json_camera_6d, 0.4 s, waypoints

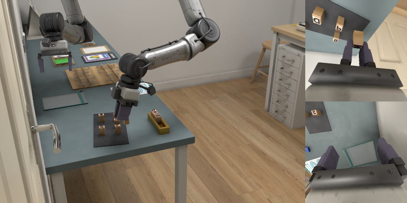R -367 -126 1380, 6 99 12, -98 8 -17, 94. L -105 46 1224, -24 94 25, 41 33 -85, 19. Base. Camera 650, -2 -91 -42
{"right": {"position": [-0.367, -0.126, 1.380], "rotation": [0.177, 0.104, -0.979, -0.982, 0.079, -0.169], "gripper": 0.094}, "left": {"position": [-0.105, 0.046, 1.224], "rotation": [0.878, 0.102, 0.468, 0.413, 0.332, -0.848], "gripper": 0.019}, "base": [0.000, 0.000, 0.000]}

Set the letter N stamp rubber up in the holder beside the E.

{"right": {"position": [-0.367, -0.126, 1.381], "rotation": [0.177, 0.104, -0.979, -0.982, 0.078, -0.169], "gripper": 0.094}, "left": {"position": [-0.031, 0.030, 1.255], "rotation": [0.323, -0.053, 0.945, 0.946, 0.041, -0.321], "gripper": 0.013}, "base": [0.000, 0.000, 0.000]}
